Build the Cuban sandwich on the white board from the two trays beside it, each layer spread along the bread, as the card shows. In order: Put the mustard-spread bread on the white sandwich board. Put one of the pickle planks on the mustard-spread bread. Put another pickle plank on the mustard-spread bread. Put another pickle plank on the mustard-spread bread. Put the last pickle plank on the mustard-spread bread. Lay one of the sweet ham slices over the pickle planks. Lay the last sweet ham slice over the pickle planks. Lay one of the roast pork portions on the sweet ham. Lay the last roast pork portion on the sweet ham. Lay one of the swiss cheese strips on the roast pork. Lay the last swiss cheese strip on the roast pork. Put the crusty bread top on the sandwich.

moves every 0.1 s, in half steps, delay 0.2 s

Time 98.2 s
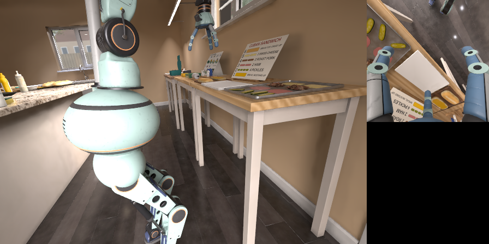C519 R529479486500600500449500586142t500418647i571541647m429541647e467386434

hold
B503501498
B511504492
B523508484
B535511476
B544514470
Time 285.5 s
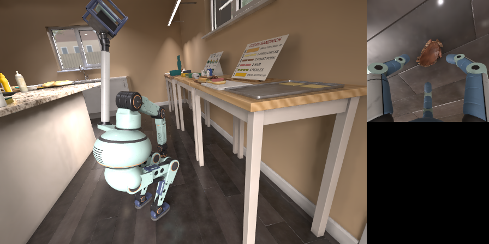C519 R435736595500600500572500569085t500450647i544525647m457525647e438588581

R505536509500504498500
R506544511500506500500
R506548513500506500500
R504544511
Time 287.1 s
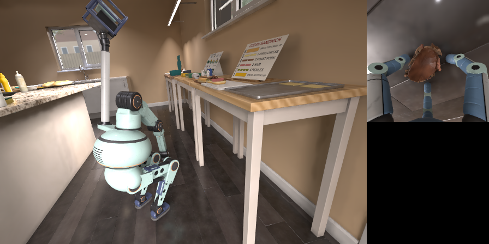C519 R436754598500600500575500566078t500456647i542523646m457524646e431610567

Rt500513500i489495500m511495500
Rt500511500i489494500m511495500
Rt500507499i490494500m511494500
Rt500506499i496497500m511493500
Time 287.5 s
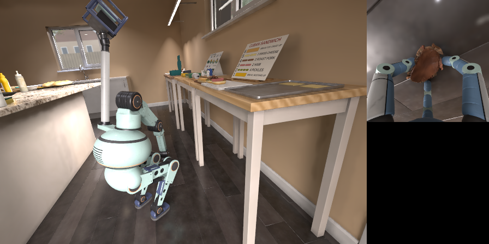C519 R436753598500600500575500566058t500467647i532519647m464521647e431610567

Ri496497500m511494500
Rt500504499i496498499m505498499
R496504497502500502500t500508498i492496497m509495497
Rt500509497i490495496m511494496
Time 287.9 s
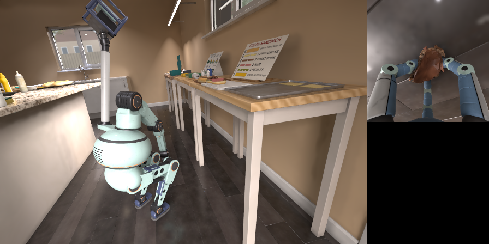C519 R437753598501600499575500566046t500472647i525514647m468518648e431610567

R496504499i492495497m511494497
Rt500507498
Rm506496498
hold
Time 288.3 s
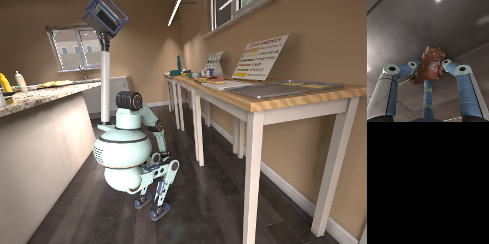C519 R436754598500600499575500566035t500477646i519512644m474515645e431611566

Rt500506498i496496498m506496498
Ri496496499
Rt500506498
hold
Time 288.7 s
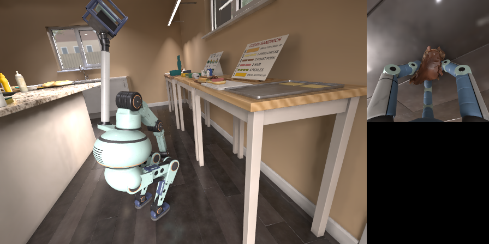C519 R436754598500600499575501566033t500477646i518511644m476515645e431611566

Ri496497498
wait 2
R500500502m505496499
R500498502500500500500
R502496500498500502500t500506498
R502496500m505496498
R500496500497500504500t500506498i496496499
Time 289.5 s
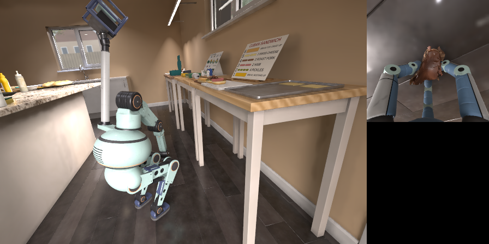C519 R436753598499600499575502566031t500478646i517511644m477514645e431610567

R500494500497500504500m505496498
R502492502497500504500t500506498
R502494502497500504500t500507498
R500494500497500504500m505496498
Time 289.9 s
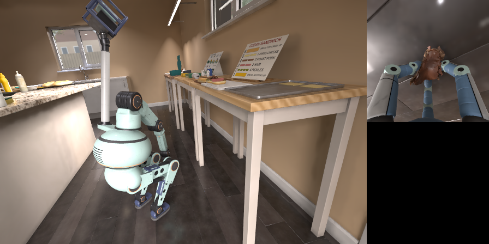C519 R436752598496600497575505566030t500478646i517511645m477514645e432609567

R500494498497500504500i495496498m506496498
R500494500497500504500
R500496500
R500498500498500502500t500507498
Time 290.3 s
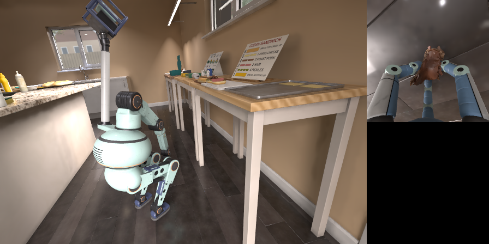C519 R436751598494600495575508566029t500479646i517511645m477514645e433609568

hold
hold
R500500500i495495498m506495498
Rt500507497
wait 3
R500498500
hold
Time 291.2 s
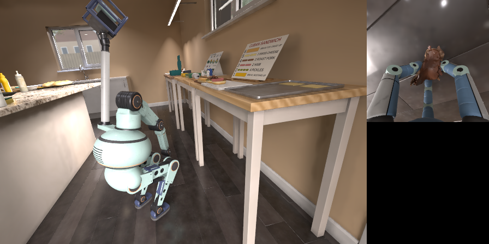C519 R436751598493600494575509566028t500480646i516511645m478514645e433609567

hold
R500498500
hold
R500498500
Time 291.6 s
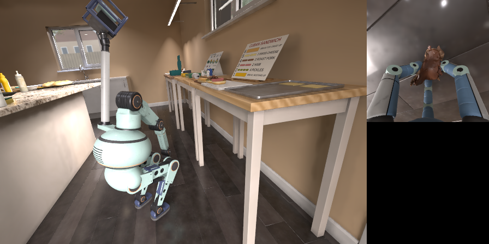C519 R436750598493600494575509566028t500480646i516511645m478514645e433608568

R500498500
Ri495496498
R500498500
hold
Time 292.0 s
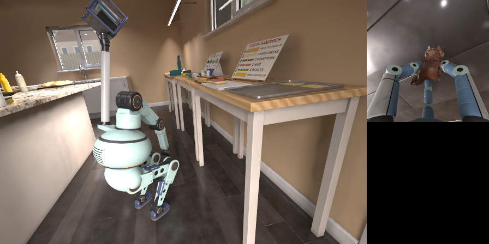C519 R436750598493600494575509566028t500480646i516511645m478514645e434608568

R500498500
R500498500
hold
R500498500
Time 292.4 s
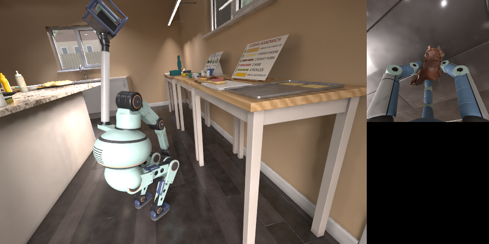C519 R436750598493600494575509566028t500480646i516511645m478514645e434607569

hold
R500498500
hold
R500498500
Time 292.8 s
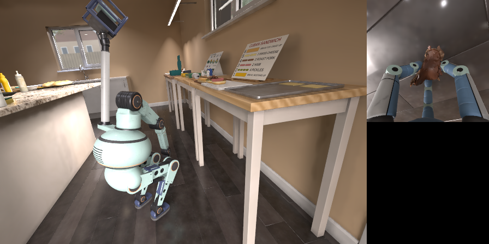C519 R436749598493600494575509566028t500480646i516511645m478514645e434607569

hold
hold
hold
R501478504
R500454510498500502500
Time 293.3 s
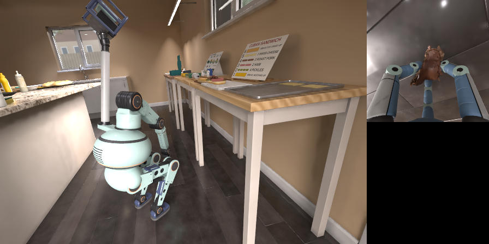C519 R436749598493600494575509566028t500480646i516511645m478514645e434606570

R500430514
R499412516498502502500
R499388520
R498370524498502502500
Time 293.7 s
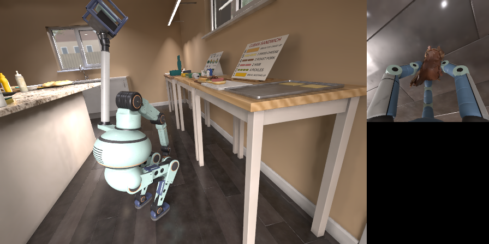C519 R436735600492599494575510565027t500480646i516511645m478514645e439590580

R498360522497502504500
R501356520498504502500
R501354516496504501500
R502356513496504501500
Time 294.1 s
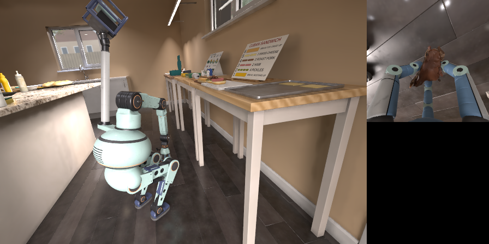C519 R436705605491599494577511563027t500480646i516511645m478514645e442558590

R503354507498504502500
R504354503498506502500
R504354503498506502500
R504354503498506500500
